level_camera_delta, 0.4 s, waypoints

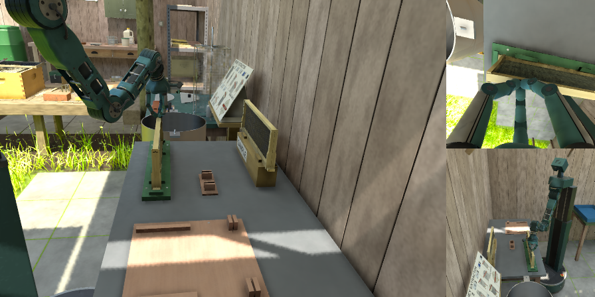R -249 382 1262, 0 100 1, -16 1 -99, 1, tips 0 -9 152, 7 4 152, -8 5 152. Base. Camera 554, 2 38 92, 100 -5 0

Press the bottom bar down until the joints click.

R500514499500500500499t500506496i493496495m508496495 B500500500
